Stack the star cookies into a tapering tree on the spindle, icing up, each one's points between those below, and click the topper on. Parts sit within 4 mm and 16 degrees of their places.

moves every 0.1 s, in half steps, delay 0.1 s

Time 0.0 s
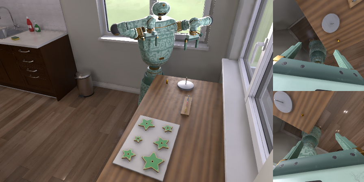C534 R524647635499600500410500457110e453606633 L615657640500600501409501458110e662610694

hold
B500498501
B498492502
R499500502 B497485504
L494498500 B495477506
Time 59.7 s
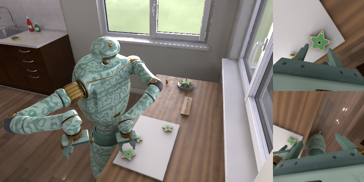C534 R428683387499600500404499471110e358642398 L480726425500600500403500476065e524648478

L500526500
L499520502
L499514502
L500510500
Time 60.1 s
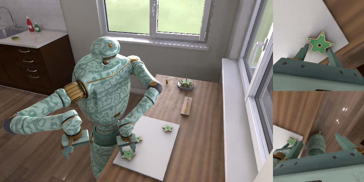C534 R428683387499600500404499471110e358642398 L480732425500600500403500476065e523652478

L500506500
hold
L499500502
hold
hold
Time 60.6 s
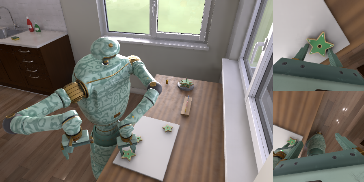C534 R428683387499600500404499471110e358642398 L480733425500600500403500476065e522653478

L500500500500498500497
hold
L500498500500500500497
L499498502
L499498502500500500497
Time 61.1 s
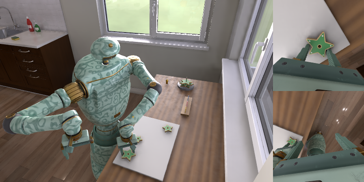C534 R428683387499600500404499471110e358642398 L480733425500600500403500476058e522653478

hold
L500500500500500500497
hold
L500500500500500500497
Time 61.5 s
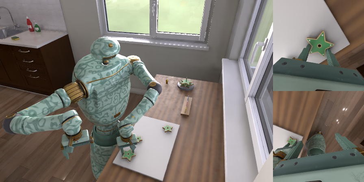C534 R428683387499600500404499471110e358642398 L480733425500600500403500476053e522653478

hold
L499498502500500500497
hold
L502496501
L503488503
L505474507500498500497
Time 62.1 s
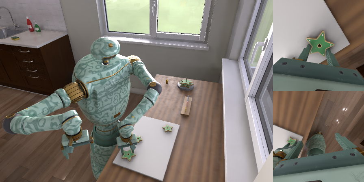C534 R428683387499600500404499471110e358642398 L480733425500600500403500476051e522653478

L517454517500494500500
L531436528500490500500
L547426544500486500500
L556426557500482500500
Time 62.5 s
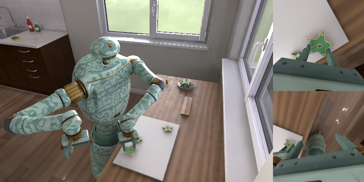C534 R428683387499600500404500471110e358642398 L483724428500600500404500472051e528646481

L567434566500478500500
L570442572503476500500
L576456577503474500500
L577470580503472500500
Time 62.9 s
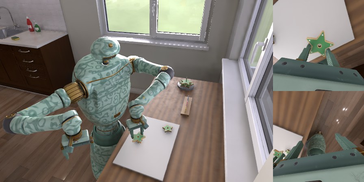C534 R429683387499600500404500471110e358642398 L496710441500600499409500458051e542633493

L580482585500472500500
L580490588500472500500
L579496590503470500500e555494603
L579498590503470500500e545498605
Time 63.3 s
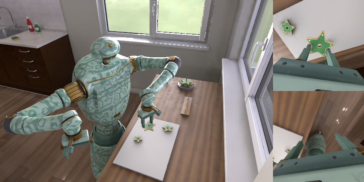C534 R429683387500600500404500471110e358642398 L512706458500600499419499441051e555626512

L578498591503472500500
L576498593500472500500
L575502594501470498500
L575502594501470498500
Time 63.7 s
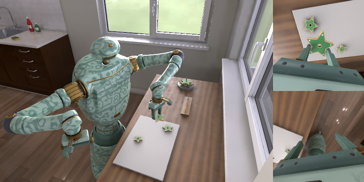C534 R428683387500600500404500471110e358642398 L528705476500600499433499426051e564626535

L574500596503470500500
L571500599503472500500
L570500600501470498500
L568500599501470498500
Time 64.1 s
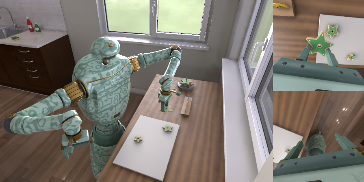C534 R429683387500600500404500471110e358642398 L543705496500600499450499413051e564629562

L568500599502470501500
L567500601502472501500
L565502604503470500500
L565500604501470498500
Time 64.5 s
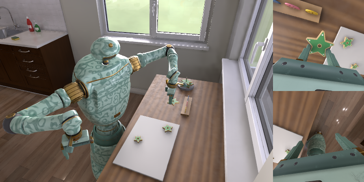C534 R429683387500600500404500471110e358642398 L557705516499600499470499405051e556638588

L562500604501470498500
L560500605503472500500
L559502607503472500500
L558502608503470500500
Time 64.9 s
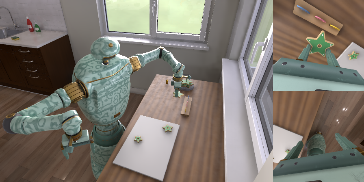C534 R428683387500600500404500471110e358642398 L570705537500600499490499401051e543648605

L556500607503470500500
L555500609503470500500e458524528
L554500610501470498500e464524522
L551500610501472498500e472520515
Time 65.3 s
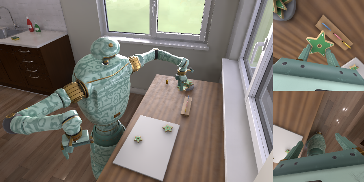C534 R428683387499600500404500471110e358642398 L581705558499600499511499401051e533654612

L550500612503472500500e477514512
L548500611503470500500e488510505
L548500611501470498500e496506502
L547500609501472498500e500500500
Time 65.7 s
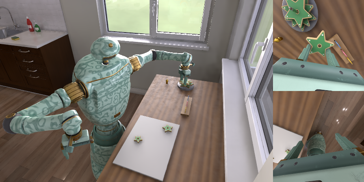C534 R429683387500600500404500471110e358642398 L592706581500600499531500405051e528658615

L540500604501474498500e508498496
L534500591503476500500e511498493
L526500566503482500500
L517500543501490498500
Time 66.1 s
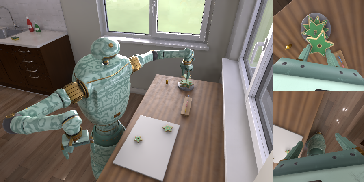C534 R429683387500600500404500471110e358642398 L600706601500600499548499413051e530657614

L508500522501496498500
hold
hold
hold
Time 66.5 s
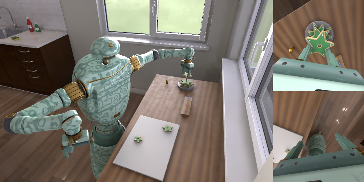C534 R429683387499600500404499471110e358642398 L603706607500600500552500415051e531657613

L500508500
L500518500
L500526500
L500528500500502500500
